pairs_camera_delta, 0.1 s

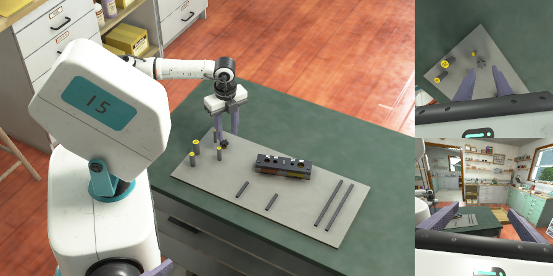R -28 273 1011, 73 -45 51, 68 54 -49, 128. L 63 -15 1859, 5 72 70, 88 -36 31, 43. Base. Camera 1363, -5 -72 -70

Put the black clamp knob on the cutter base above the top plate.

R: position x=+0 y=+0 z=+0 | L: position x=-9 y=+3 z=+11 rotation rx=-0.1 ry=+2.3 rz=+1.3 | base forward=+0 left=+0 turn_left=+0.0
